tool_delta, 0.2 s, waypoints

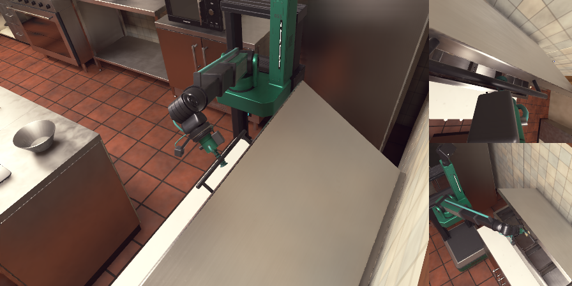R -41 684 604, 53 66 -54, -6 -61 -79, 40. Camera 1121, -7 70 71, 99 10 0

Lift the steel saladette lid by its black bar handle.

R542543498503497492500
